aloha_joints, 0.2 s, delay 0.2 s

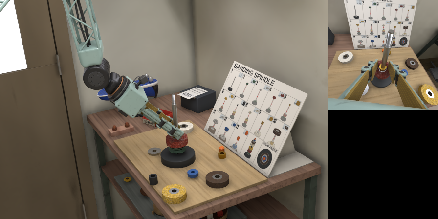R joints -31 53 117 -126 38 -11, 832 284 133, 68 -18 -71, -25 -97 0, 42. Torso joints 230. Camera 225 -1036 858, 36 84 -41, 90 -43 -8
[-0.541, 0.929, 2.050, -2.205, 0.672, -0.188, 0.24, 0.230]

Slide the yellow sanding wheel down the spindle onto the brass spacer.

[-0.574, 0.891, 2.110, -2.184, 0.689, -0.163, 0.24, 0.230]
